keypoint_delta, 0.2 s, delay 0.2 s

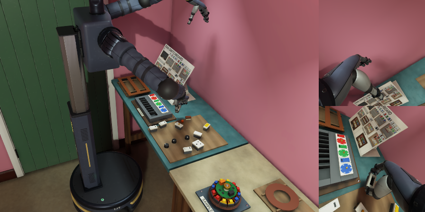R 141 950 1351, -3 100 4, 32 -3 95, 37, tips 14 20 124, 24 72 125, 6 72 125, -10 41 57, -22 41 51. L 237 482 1551, 0 100 0, -91 0 -41, 96, tips 15 12 123, 21 -106 124, 4 -106 125, -13 -107 122, -28 -104 102. Base. Camera 1853, 2 57 82, 100 -3 0

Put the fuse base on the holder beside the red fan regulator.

R463499537510500513463499488t503530492i499485496m499485495r500502499l500500500 L500500500 B500500500
